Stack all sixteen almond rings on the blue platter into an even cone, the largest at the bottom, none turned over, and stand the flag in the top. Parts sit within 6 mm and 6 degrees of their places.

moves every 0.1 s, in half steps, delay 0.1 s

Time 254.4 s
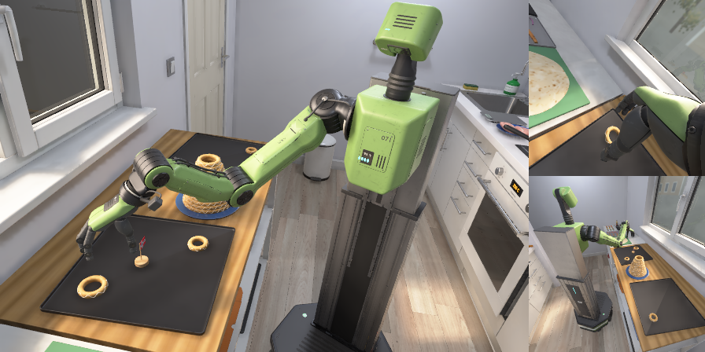C529 R422642409500600500404500473074t515505626i521593626m504596625r487597622e490627465

R446582529498512502500t500503500i500497500m500496500
R446582529500510502500t500514499i500491500m500494500
R448576527500506502500t500495499i501503500m500501500
R452568526500506502500
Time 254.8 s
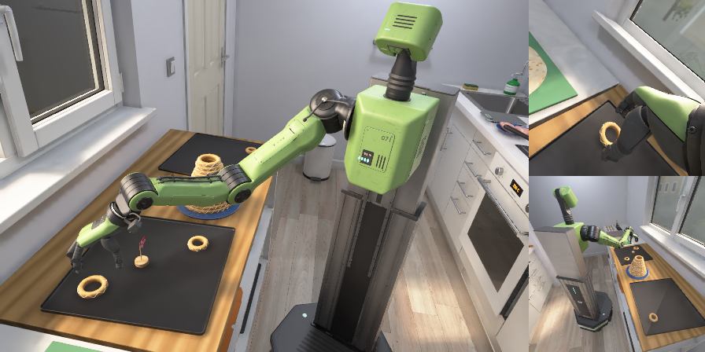C529 R409660415500600499402499482069t515507626i520590626m504593625r487596622e488628469

R463554519
R474538515i500503499
R485520508
R495504503
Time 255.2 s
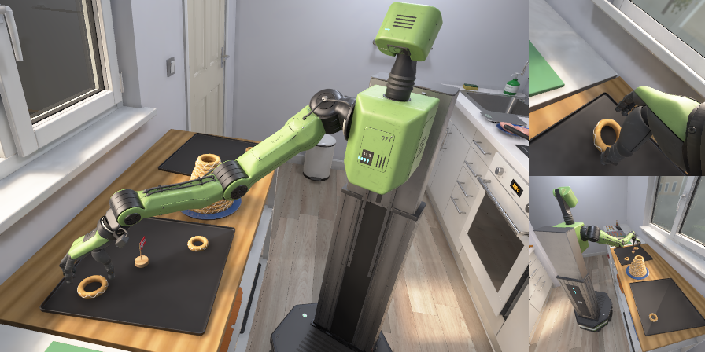C529 R401672420499600498401499484081t515499625i521595626m504595625r487596622e486624468

hold
R502500500500500500500
hold
hold
R500508500
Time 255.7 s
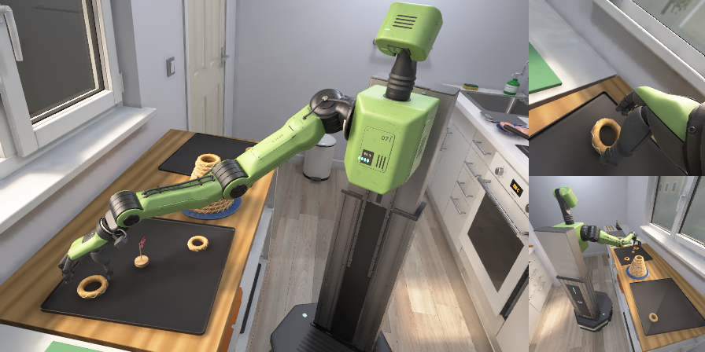C529 R400673420499600498401499484082t515498625i521596625m504595625r487596622e486624468

R500518500
R500524500
R500524500500498500500
R502524500
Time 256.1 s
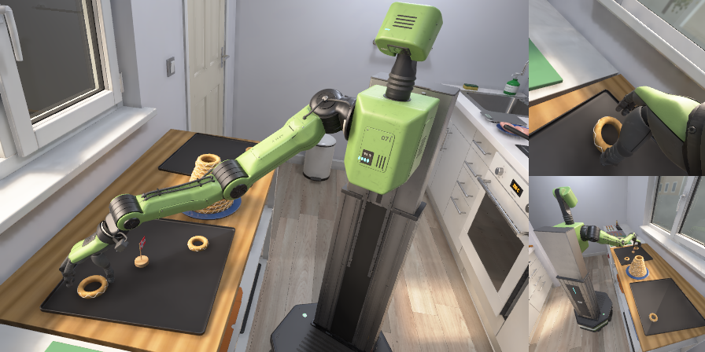C529 R400676420499600498401499484082t515498625i521596625m504595625r487596622e486624467

R502520500500498500500
R500512500
hold
hold
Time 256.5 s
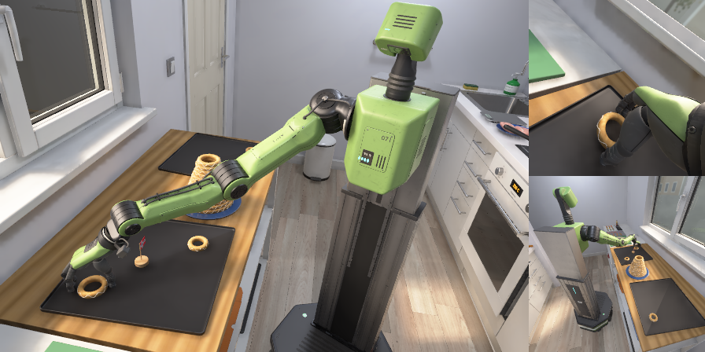C529 R400680420499600498402499483082t515498625i521596625m504595625r487596622e486624467

Rt500503500i500496500m500496500r500496500
Rt500511500i500488500m500488500r500488500
Rt500511500i500488500r500488500
Rt500511500i500490500m500489500r500490500
Rt500502500i499500500m500502500r500497500
